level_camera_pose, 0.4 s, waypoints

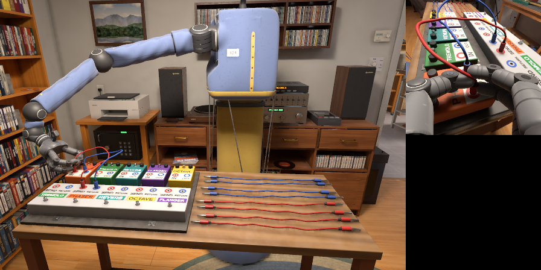R -538 449 928, 82 43 -37, -40 -2 -91, 0, tips 0 -9 156, 15 0 155, -15 16 159. Base. Camera 537, 0 33 95, 100 1 0
R366612482582543463460498409000t500500500i500500500m500500500 B500500500

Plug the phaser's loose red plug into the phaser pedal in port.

R366613483583542463459499409007t500490502i500518504m500503500
